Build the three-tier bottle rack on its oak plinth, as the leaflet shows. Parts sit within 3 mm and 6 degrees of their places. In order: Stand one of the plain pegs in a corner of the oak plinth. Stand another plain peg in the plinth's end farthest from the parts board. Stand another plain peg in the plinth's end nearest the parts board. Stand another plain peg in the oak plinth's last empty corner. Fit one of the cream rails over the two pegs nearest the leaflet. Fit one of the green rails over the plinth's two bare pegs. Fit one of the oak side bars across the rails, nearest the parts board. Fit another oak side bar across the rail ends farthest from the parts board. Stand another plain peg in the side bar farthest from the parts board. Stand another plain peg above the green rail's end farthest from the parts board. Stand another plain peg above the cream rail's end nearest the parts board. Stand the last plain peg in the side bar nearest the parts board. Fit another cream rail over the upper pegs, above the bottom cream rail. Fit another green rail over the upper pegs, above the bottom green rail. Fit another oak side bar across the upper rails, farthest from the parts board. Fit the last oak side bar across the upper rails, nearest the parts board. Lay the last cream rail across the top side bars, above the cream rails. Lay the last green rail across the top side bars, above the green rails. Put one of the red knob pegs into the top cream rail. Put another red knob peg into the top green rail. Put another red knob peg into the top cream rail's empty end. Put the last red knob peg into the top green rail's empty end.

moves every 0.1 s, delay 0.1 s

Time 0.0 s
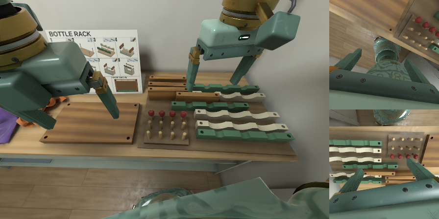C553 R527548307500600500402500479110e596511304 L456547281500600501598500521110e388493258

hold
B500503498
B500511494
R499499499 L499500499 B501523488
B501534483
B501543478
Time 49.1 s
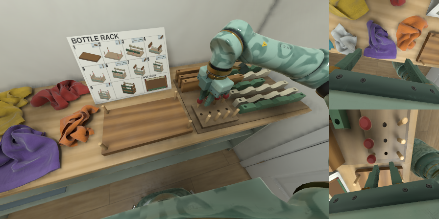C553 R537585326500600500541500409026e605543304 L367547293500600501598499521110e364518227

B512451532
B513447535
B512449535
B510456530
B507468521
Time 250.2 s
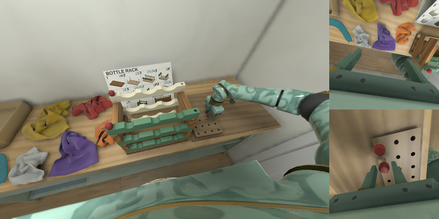C553 R565646350500600500522500403037e608562299 L363547311500600501598500521110e365515242

hold
hold
hold
R500499499
R500494499
R500488500
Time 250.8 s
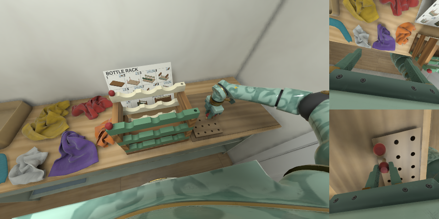C553 R565645350501600501522500403024e608561300 L363547311500600501598500521110e365515242

R500482500
R500479500
R500482499
R500487499
hold
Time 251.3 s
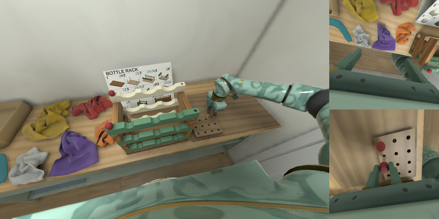C553 R565637350501600501522500403024e610558299 L363547311500600501598500521110e365515242

R501498500
hold
hold
R497491500
R493480501
R485468503e497485507
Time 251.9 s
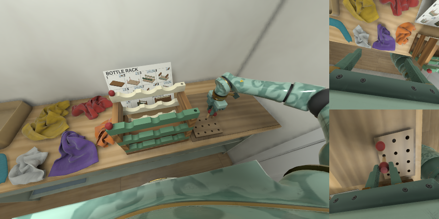C553 R565636350501600500522500402024e610557299 L363547311500600501598500521110e365515242

R478459504
R473453505
R472452506
R471451506500500501500
R471451505
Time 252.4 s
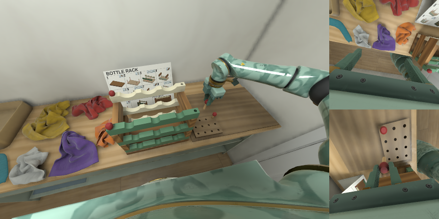C553 R554614352501600501522500402024e606549305 L363548311500600501598500521110e365515242

R472451505
R472450506
R471451506
R471452505
R469453505
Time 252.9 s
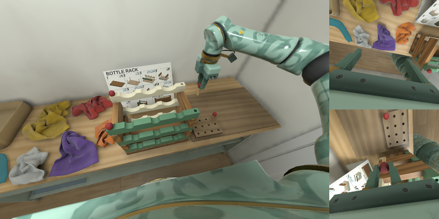C553 R538587355501600501522501402024e596538313 L363548311500600501598500521110e365515242

R468458506
R466474507
R466491507
R476506505
R489512502
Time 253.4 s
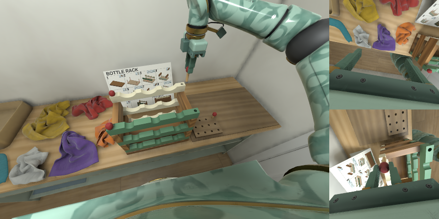C553 R523571359501600501522500402024e580528320 L363548311500600501598500521110e365515242

R498509500
hold
hold
R500500500500501500500
hold
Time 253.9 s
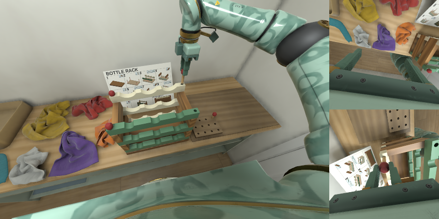C553 R518574360501600501522501402024e578530321 L363548311500600501598500521110e365515242

hold
hold
R500503499
R500507499
R500510499
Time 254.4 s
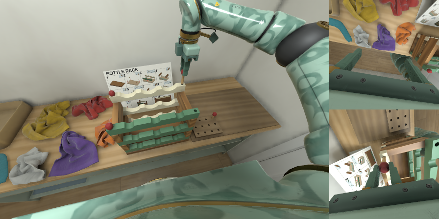C553 R518575360501600501521501402024e578530321 L363548311500600501598500521110e365515242

R501511499
R501514499
R500516499
R500515500
R499512500
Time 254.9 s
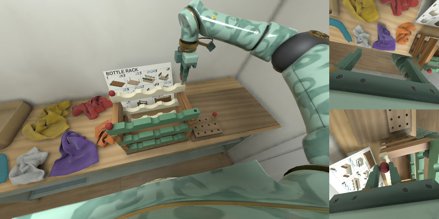C553 R518582360501600501521501402024e578534321 L363548311500600501598500521110e365515242

R500510499
R500509499
R500510499
R500511500
R500507500
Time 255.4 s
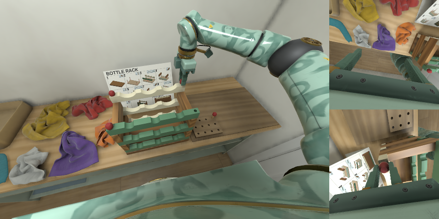C553 R518588360501600501521501402024e579538321 L363548311500600501598500521110e365515242

hold
hold
R500501499500500500516
hold
hold
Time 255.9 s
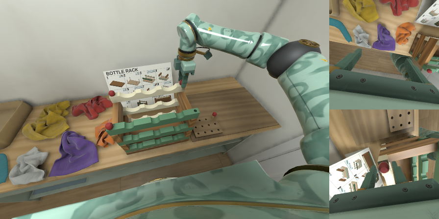C553 R518589360501600501521501402040e579539321 L363548311500600501598500521110e365515242

hold
R501495500
R501487500
R506480499
R515475497
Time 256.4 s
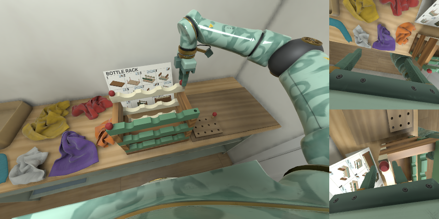C553 R518586360501600501521501402040e579538321 L363548311500600501598500521110e365515242

R527486496500500500503
R537508495
R541527495
R540535495500500500494
R537538495
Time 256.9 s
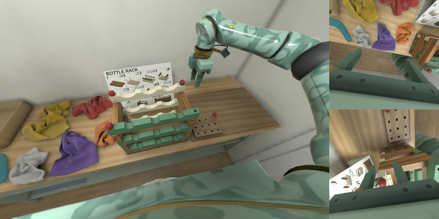C553 R535589357500600501521501402040e591537316 L363548311500600501598499521110e365515242

R536539495
R535539496
R535539496
R536540495
R536539495
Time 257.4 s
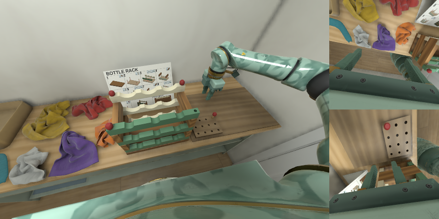C553 R554610355500600501521501402037e605547306 L363548311500600501598499521110e365515242

R536539495
R535538495
R533537496
R527532496
R519526497
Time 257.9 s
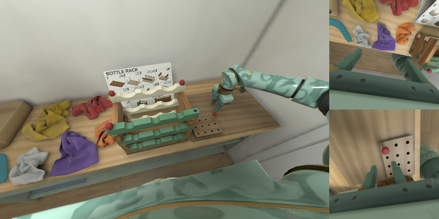C553 R572630353500600501521501402037e612554298 L363548311500600501598499521110e365515242

R511519498
R504512499
hold
R500500500
hold
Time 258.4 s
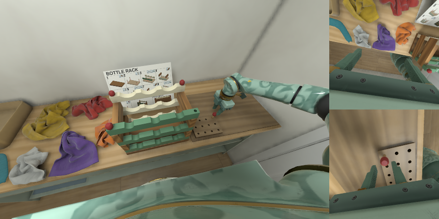C553 R576638352500600501521501402037e613557296 L363548311500600501598500521110e365515242

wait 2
R500509499
R501518499499499499500
R501521499
R500517499500500500500
R500510499
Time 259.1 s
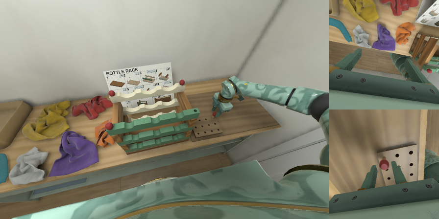C553 R576643352501600500522500402037e611559297 L363548311500600501598500521110e365515242

hold
hold
R500499500500500500463
hold
hold
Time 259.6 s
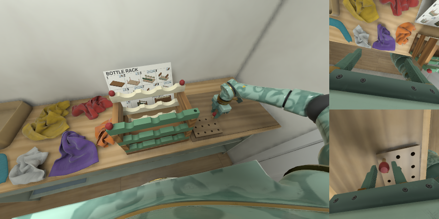C553 R576646352501600500522500402029e611561297 L363548311500600501598500521110e365515242

hold
hold
R500494499
R500488499
R500482500e505489499
R500479500e505487500
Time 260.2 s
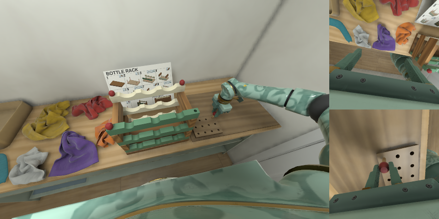C553 R576644352501600500522500402024e612560296 L363548311500600501598500521110e365515242

R500481500
R500487500
R500494499
hold
hold
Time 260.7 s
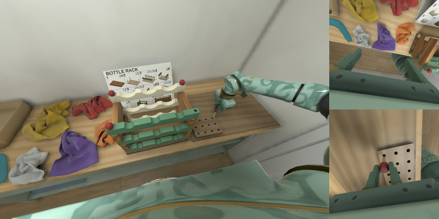C553 R576636352501600500522500402024e613555296 L363547311500600501598500521110e365515242

hold
R498492498
R494482496
R487472491
R479464486
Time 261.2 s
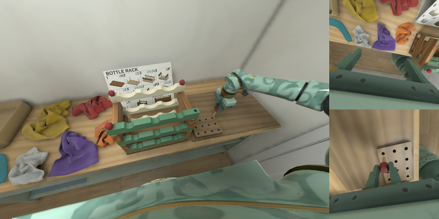C553 R574631351501600500522500402024e614554295 L363547311500600501598500521110e365515242

R475459482
R474457481
R473457481
R473457480
R473457480
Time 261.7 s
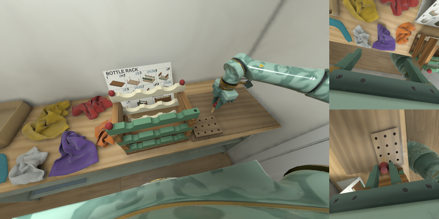C553 R561609341501600501522501402024e616547295 L363547311500600501598500521110e365515242

R473457480500500500500
R472456481
R472456481
R473457480
R472458480
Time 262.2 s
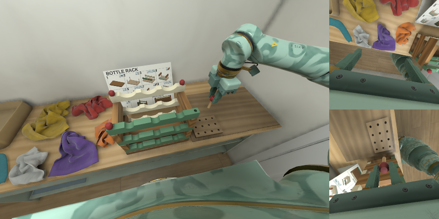C553 R547587331501600502521501402024e612540300 L363547311500600501598500521110e365515242

R470459479
R469464478e476480519
R469480478
R472497480
R482508487
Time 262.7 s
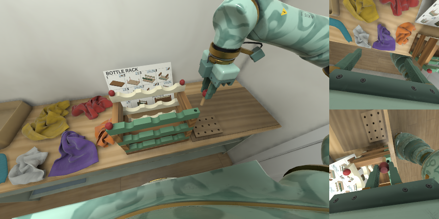C553 R531571320501600501521501402024e602531309 L363547311500600501598500521110e365515242

R492511495
R498508498
hold
hold
hold
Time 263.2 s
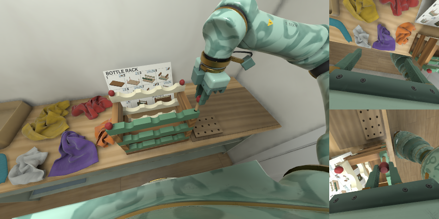C553 R528574318501600501521501402024e597534312 L363547311500600501598500521110e365515242

hold
hold
R500503500
R500505501500500501500
R500508500
R500510500
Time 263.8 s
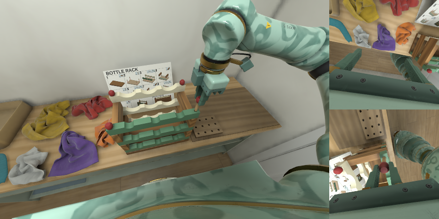C553 R528576318500600501521501402024e598535312 L363547311500600501598499521110e365515242

R500514500
R500516500
R500516499
R500514499
R500511499
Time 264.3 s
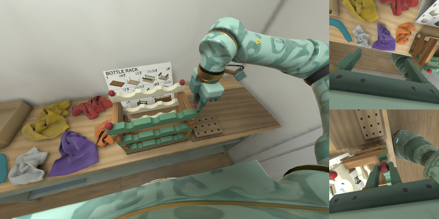C553 R528584318500600501521501402024e598539312 L363547311500600501598500521110e365515242

R499509499
R500510500
R500513500
hold
R500503500
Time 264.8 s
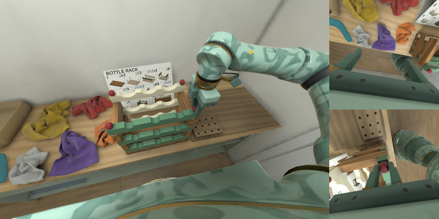C553 R527589318500600501521501402025e599542311 L363547311500600501598499521110e365515242

hold
hold
R500501500500500500516
hold
hold
hold
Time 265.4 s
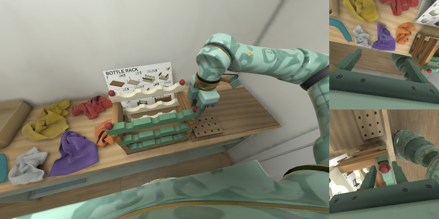C553 R527589318500600501521501402040e599543311 L363547311500600501598500521110e365515242

R500498499
R500490500
R502481500
R511471502
R523466504
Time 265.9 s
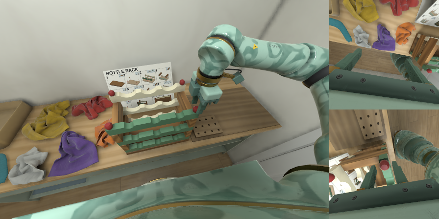C553 R528584318500600501522501402040e599541311 L363547311500600501598500521110e365515242

R538475507
R549488509
R550495509
R543496508
R531497506
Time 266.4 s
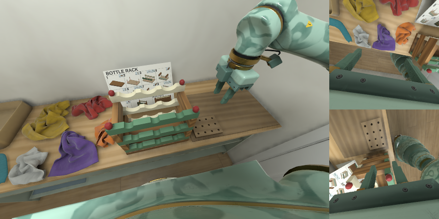C553 R549575322499600500521501402040e614535298 L363547311500600501598499521110e365515242

R520498504
R511499502
hold
hold
hold
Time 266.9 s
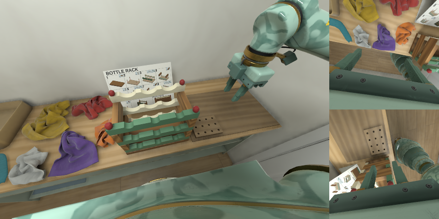C553 R557574324500600500521501402040e620534291 L363547311500600501598500521110e365515242

hold
R500500499
hold
hold
hold
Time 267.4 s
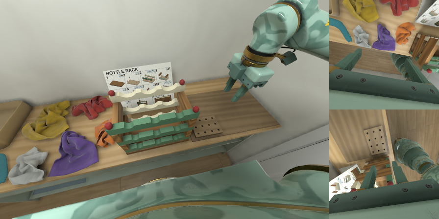C553 R557574324500600501521501402040e619534291 L363547311500600501598500521110e365515242

hold
hold
hold
hold
hold
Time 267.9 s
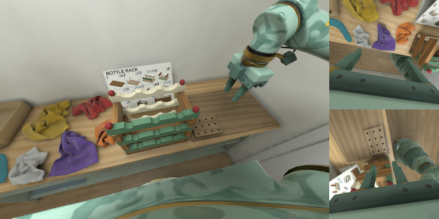C553 R557574324500600501521501402040e620534291 L363547311500600501598500521110e365515242

done
